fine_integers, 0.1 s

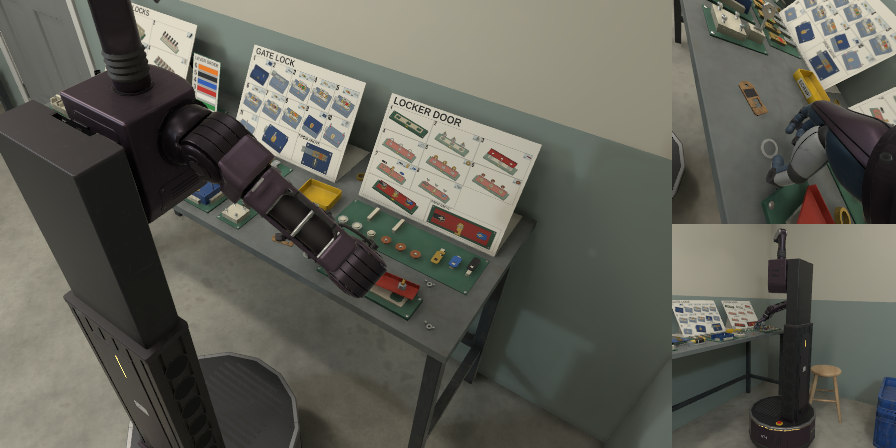R 328 -138 824, 0 0 -100, 79 62 0, 21, tips 13 16 91, 14 63 91, 5 36 62, -8 34 55, -18 33 49. Base. Camera -411 -749 1803, 59 43 -68, 58 -81 0
32817,-13845,82371,-13727,-28231,-48,2115,1322,1603,9082,1371,6312,9112,515,3645,6226,-834,3374,5531,-1835,3333,4900,0,0,0

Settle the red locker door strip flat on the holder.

32594,-14474,85751,-16251,-26854,-65,2149,1371,1578,9128,1369,6317,9107,516,3646,6236,-838,3323,5493,-1816,3334,4877,-16,0,-5
